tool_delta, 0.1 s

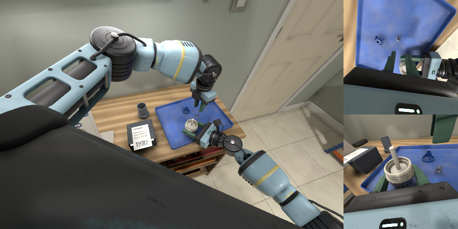R 86 537 350, -75 25 61, 63 0 78, 60. L 130 467 416, -1 100 0, 54 0 -84, 27. Base. Head 23 52. Camera 585, 0 78 62, 100 0 0

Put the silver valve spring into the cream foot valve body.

R500500500500500500489 L519488525501501500500 B500500500 E500500
